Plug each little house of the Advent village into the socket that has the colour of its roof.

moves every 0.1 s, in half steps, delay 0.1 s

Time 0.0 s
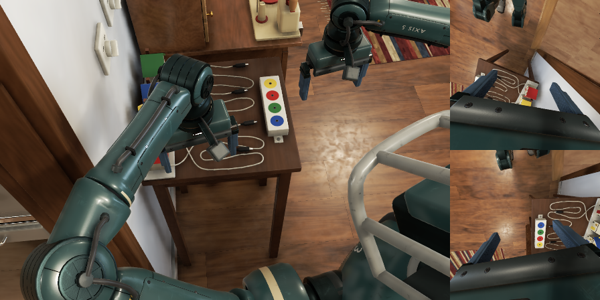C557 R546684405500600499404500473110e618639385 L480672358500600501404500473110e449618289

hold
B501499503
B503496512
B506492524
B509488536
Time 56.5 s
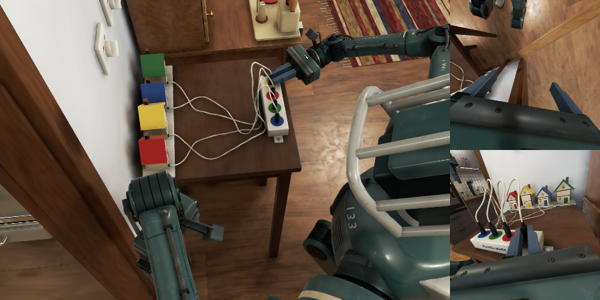C557 R520739461411505454454499589012e628702453 L467692323500600501447501415110e491638252

R499502502500500500500
hold
hold
hold
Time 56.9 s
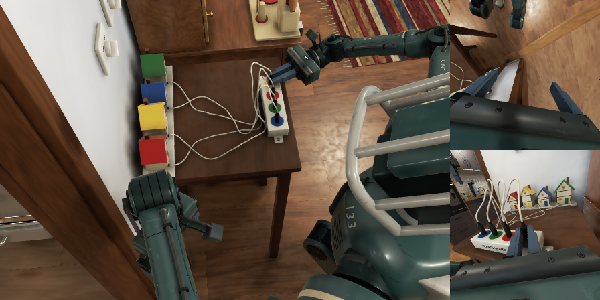C557 R520739461411505454454499589012e627703453 L467692324500600501447500415110e491639252

hold
hold
R499498502
R499496502
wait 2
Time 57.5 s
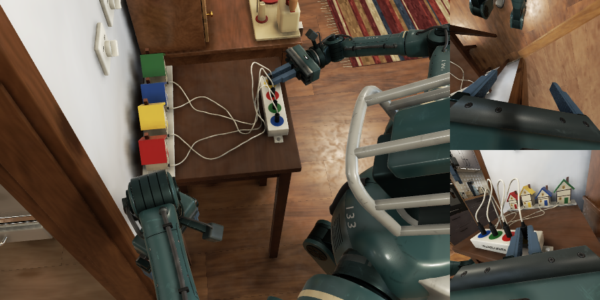C557 R520739461411505454454499589012e628702453 L467692324500600501447500415110e491638252

R499496502500500500511
hold
hold
hold
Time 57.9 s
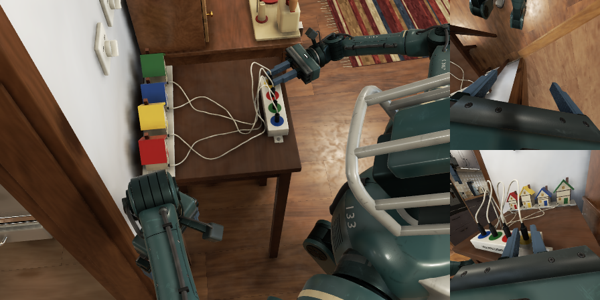C557 R520738461411506454454499589023e628702453 L467692324500600501447500415110e491638252

R509500504
R522494510
R535488515500500500507
R548480516
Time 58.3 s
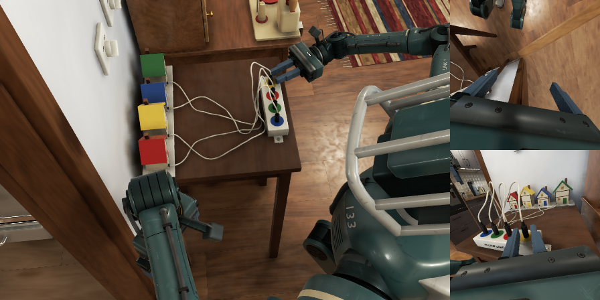C557 R523737463411506454454499589023e629701453 L467692324500600501447500415110e491638252

R554472512500500500518
R556462507
R558456503499500502525
R560454500
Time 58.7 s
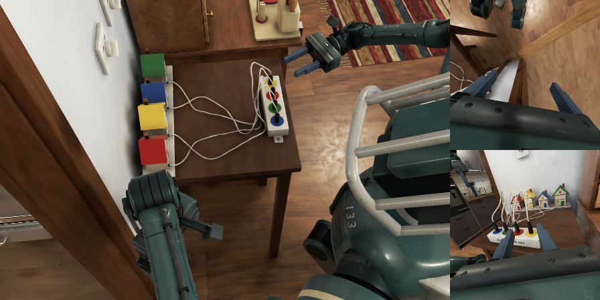C557 R535730465411506454454499589050e636693450 L467692324500600501447501415110e491638252

R555458500500500500520
R547464500
R529476499
R513490502
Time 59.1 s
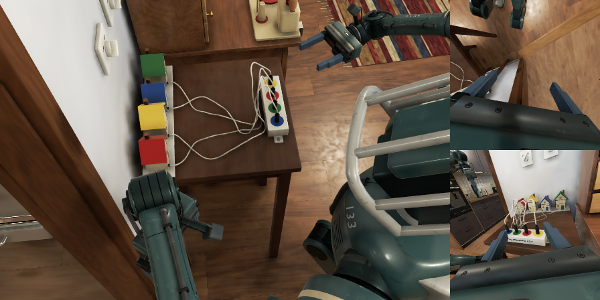C557 R547722465411506455455499589075e643683445 L467692324500600501447501415110e491638252

R502498501
hold
hold
hold
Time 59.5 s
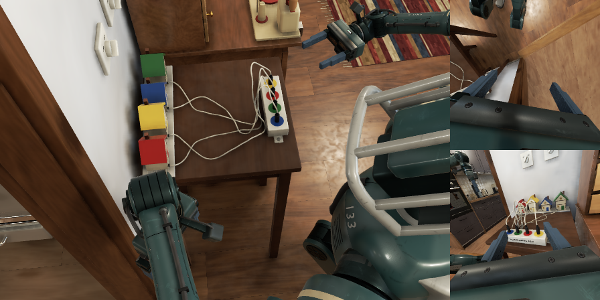C557 R547721466411505454454499589075e644682445 L467692324500600501447500415110e491638252

hold
hold
hold
hold
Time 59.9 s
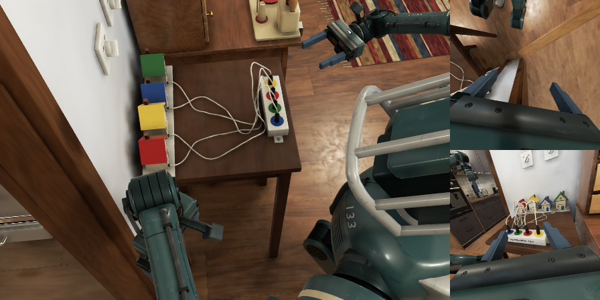C557 R547721466411505454454499589075e644682445 L467692324500600501447500415110e491638252

hold
hold
hold
hold
